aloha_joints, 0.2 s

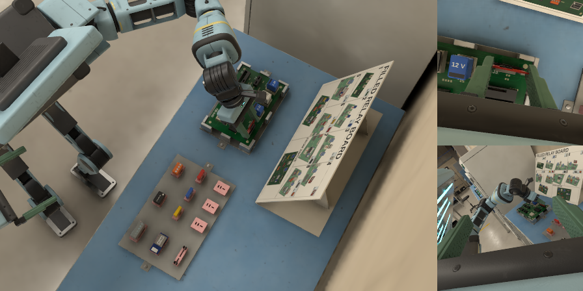R joints 105 31 -8 118 -76 75 24, 416 -124 402, 20 98 -7, 93 -21 -30, 110. L joints 124 66 -79 107 -108 85 53, 577 388 69, 44 10 -89, 22 -98 0, 45. Torso joints 312. Base. Camera 989 -194 1591, -26 29 -92, 74 68 0
[2.163, 1.156, -1.377, 1.875, -1.880, 1.486, 0.925, 0.41, 1.828, 0.547, -0.136, 2.058, -1.331, 1.304, 0.422, 1.00, 0.312, 0.000, 0.000, 0.000]

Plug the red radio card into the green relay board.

[2.164, 1.158, -1.376, 1.879, -1.884, 1.483, 0.927, 0.33, 1.827, 0.547, -0.135, 2.058, -1.331, 1.304, 0.422, 1.00, 0.312, 0.000, 0.000, 0.000]
